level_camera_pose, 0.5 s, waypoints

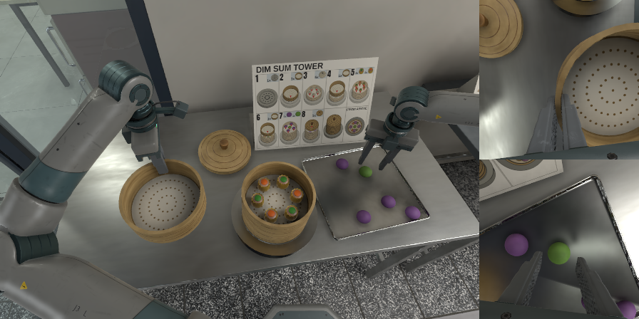R 427 736 498, 0 100 -1, 93 0 -36, 53. L -204 570 378, 0 100 0, 21 0 -98, 8. Base. Camera 802, -1 82 57, 100 1 0
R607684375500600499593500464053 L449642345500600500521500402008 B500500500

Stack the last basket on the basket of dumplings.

R607684374 L487629350500600500524500403000
